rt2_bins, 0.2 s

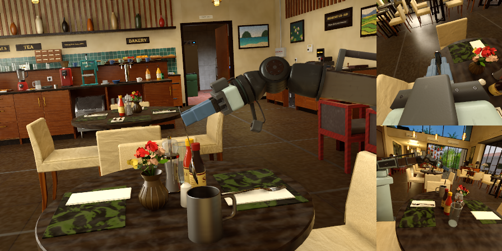R 383 -796 291, 59 -71 -37, -77 -64 0, 13. Camera 1006 -338 415, -79 -58 -18, -58 81 -7

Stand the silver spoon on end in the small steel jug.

0 129 128 116 128 128 128 254
